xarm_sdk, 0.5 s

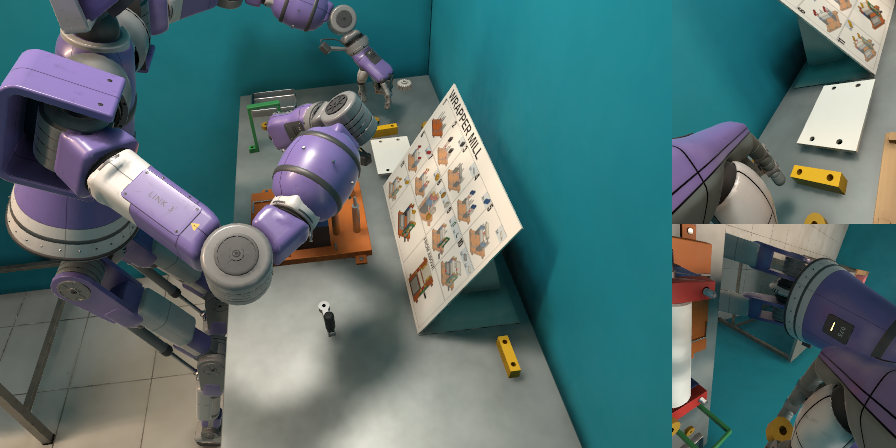R 357 7 277, -1 94 -34, -96 -11 -26, 9, tips 16 29 124, 15 63 126, 7 44 63, -10 42 56. L 564 362 72, 0 0 -100, -76 65 0, 36, tips 15 -12 125, 15 -82 126, 6 -43 74, -10 -40 66. Base. Camera 408 -871 878, 1 70 -71, 99 -9 -7
right.set_servo_cartesian([357.2, 6.7, 277.3, -142.3, 64.6, -48.6])
right.set_gripper_position(82)
right.move_thumb(15.7, 29.3, 124.2)
right.move_index(15.1, 63.1, 125.5)
right.move_middle(6.6, 44.0, 63.1)
right.move_ring(-10.0, 42.3, 55.8)
left.set_servo_cartesian([564.4, 362.2, 72.1, -179.9, 0.2, -130.3])
left.set_gripper_position(315)
left.move_thumb(15.1, -11.9, 124.5)
left.move_index(14.8, -81.7, 125.6)
left.move_middle(6.2, -43.4, 74.2)
left.move_ring(-9.8, -40.4, 65.7)
base.move(0.0, 0.0, 0.0)

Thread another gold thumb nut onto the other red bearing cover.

right.set_servo_cartesian([353.0, -2.2, 245.4, -166.5, 45.2, -64.7])
right.set_gripper_position(0)
right.move_thumb(16.5, 46.6, 119.2)
right.move_index(18.0, 45.7, 119.9)
right.move_ring(-9.9, 42.3, 55.8)
left.set_servo_cartesian([564.1, 361.9, 72.1, -179.8, 0.2, -130.3])
left.set_gripper_position(318)
left.move_thumb(15.2, -11.7, 124.5)
left.move_index(14.8, -81.6, 125.6)
left.move_middle(6.2, -43.5, 73.6)
left.move_ring(-9.8, -41.0, 64.9)
base.move(0.0, 0.1, 0.0)
